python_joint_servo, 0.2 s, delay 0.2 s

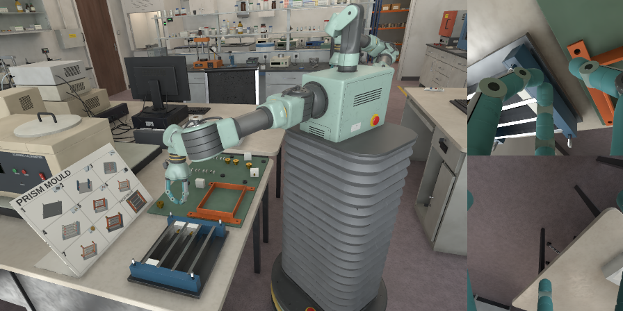R joints 107 66 -65 134 -114 147 153, 284 -299 373, 0 0 -100, 72 70 0, 142, tips 0 -82 147, 71 41 147, -71 41 147. L joints 95 100 -112 110 -135 100 -68, 244 593 97, -13 16 -98, 62 -75 -21, 21, tips 0 35 146, 9 -5 147, -9 -5 146. Torso joints 351. Base. Camera -598 861 692, 76 -47 -44, -55 -84 -6
right.servo_j([1.868, 1.150, -1.132, 2.343, -1.990, 2.570, 2.678])
right.gripper.move(0.142)
right.move_thumb(0.000, -0.082, 0.147)
right.move_index(0.071, 0.041, 0.147)
right.move_middle(-0.071, 0.041, 0.147)
left.servo_j([1.650, 1.740, -1.956, 1.928, -2.361, 1.749, -1.185])
left.gripper.move(0.021)
left.move_thumb(0.000, 0.035, 0.146)
left.move_index(0.009, -0.005, 0.147)
left.move_middle(-0.009, -0.005, 0.146)
torso.move(0.351)
base.move(0.000, 0.000, 0.000)

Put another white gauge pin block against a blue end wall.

right.servo_j([1.868, 1.151, -1.130, 2.344, -1.989, 2.570, 2.679])
left.servo_j([1.632, 1.496, -1.970, 1.931, -2.193, 1.585, -0.880])
left.move_thumb(0.000, 0.036, 0.146)
left.move_index(0.009, -0.006, 0.146)
